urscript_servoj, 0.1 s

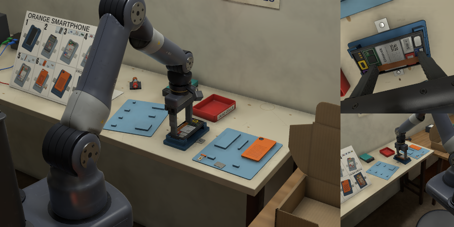R joints -12 45 84 0 51 90, 529 97 47, 0 0 -100, -98 -20 0, 74. Torso joints 517. Camera -561 -1029 963, 59 64 -49, 72 -69 -4
servoj([-0.2032, 0.7779, 1.4631, 0.0001, 0.8971, 1.5730])
rq_move(83)
set_torso([0.517])

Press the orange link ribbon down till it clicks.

servoj([-0.2036, 0.8010, 1.4721, -0.0021, 0.8654, 1.5751])
set_torso([0.515])
